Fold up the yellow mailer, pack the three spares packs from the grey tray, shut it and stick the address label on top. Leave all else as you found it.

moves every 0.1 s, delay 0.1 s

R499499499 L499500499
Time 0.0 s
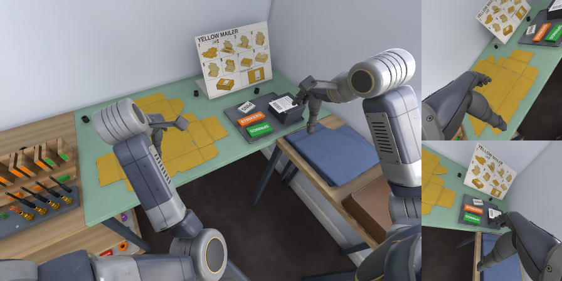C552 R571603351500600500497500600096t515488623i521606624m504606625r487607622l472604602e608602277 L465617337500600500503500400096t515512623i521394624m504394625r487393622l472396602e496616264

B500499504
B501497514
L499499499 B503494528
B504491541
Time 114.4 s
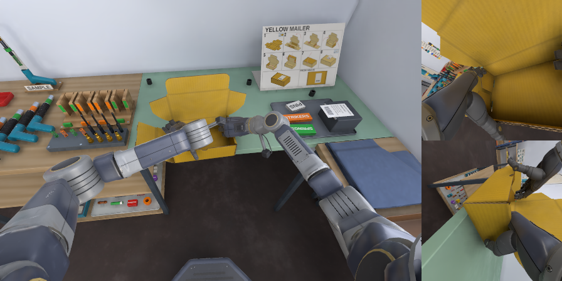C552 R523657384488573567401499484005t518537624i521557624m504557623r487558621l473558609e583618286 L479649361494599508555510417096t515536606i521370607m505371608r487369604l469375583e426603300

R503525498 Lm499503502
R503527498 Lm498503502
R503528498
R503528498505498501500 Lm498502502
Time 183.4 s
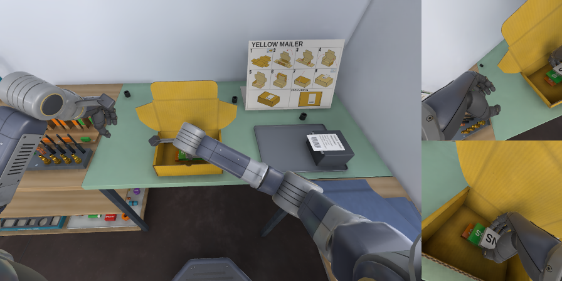C552 R484651354500600500496500600045t515516625i521576626m504577625r487577622l473573609e556617295 L428609346499600501503501400034t515478625i521429626m504429625r487428622l473426609e389600266

Rt499507499i500496499m500498500r500499500
Rt501500500i500499500m500499500r500499500
Rt500499500i500502500m500502500r500502500l500502500
Rt500498500i500503500m500503500r500503500l500503500
Rt500497500i500504500m500504500r500505500l500505500
Rt500493500i500507500m500507500r500508500l500512500
Ri500507500l500512500
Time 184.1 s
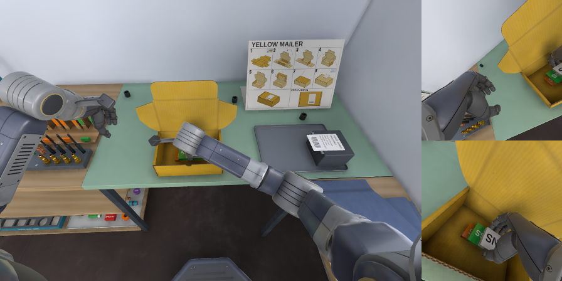C552 R484651354500600499496501600051t515513625i521580626m504580625r487580622l473576609e556617295 L428609346499600501503501400034t515478625i521429626m504429625r487428622l473426609e389600266

Ri500504500
Rt500499500
hold
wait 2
R501489499
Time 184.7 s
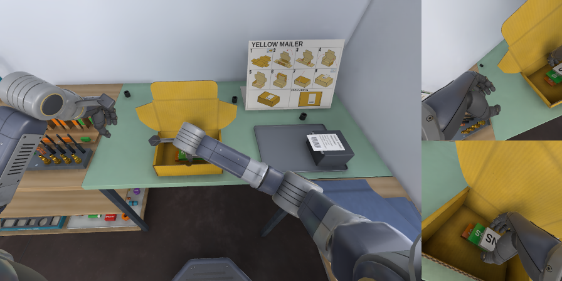C552 R484651354500600499496501600063t515508625i521586626m504585625r487586622l473588609e556617295 L428609346499600501503501400034t515478625i521429626m504429625r487428622l473426609e389600266

R501471499e498488512
R501457499
R501454499
R500464499
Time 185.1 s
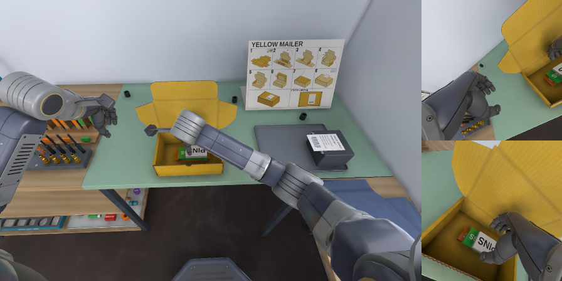C552 R484638354500600500496500600063t515508625i521586626m504585625r487586622l473588609e555613299 L428609346499600501503501400034t515478625i521429626m504429625r487428622l473426609e389600266

R500483499
hold
hold
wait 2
R509478495t500508500i500492500m500492500r500492500l500491500 L509495511501500494500
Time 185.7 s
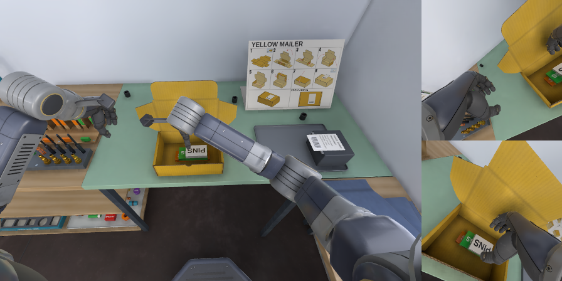C552 R484631354500600499496501600063t515508625i521586626m504585625r487586622l473588609e554610302 L428609346499600501503501400034t515478625i521429626m504429625r487428622l473426609e389600266

R519457492500501501500t500511500i500489500m500488500r500488500l500488500e509487509 L517491522501500488500
R532454499500501506500t500511500i500489500m500488500r500488500l500489500 L521489526501500485500
R542461509500501511500t500509500i500495500m500495500r500495500l500496500 L521490526501499485500
R551468518500502516500t500503500i500496500m500497500r500496500l500497500 L521490526501499485500
